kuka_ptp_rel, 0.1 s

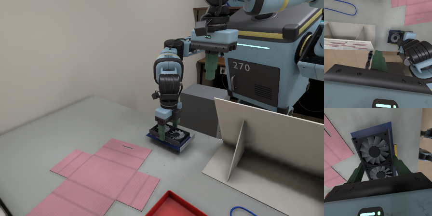R joints 109 5 -99 58 -89 80 -52, 595 -25 52, 2 -1 -100, -96 -27 -2, 77. L joints 148 17 -117 69 127 -91 51, 559 129 322, -1 1 -100, 13 -99 -1, 0. Torso joints 445. Base. Camera 966 466 497, -50 -72 -48, -81 59 -4

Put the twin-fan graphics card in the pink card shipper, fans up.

R: PTP_REL {A1 0.30, A2 1.52, A3 0.35, A4 -0.28, A5 0.31, A6 0.31, A7 0.65}
R: GRIP(66.7)
L: GRIP(0.3)
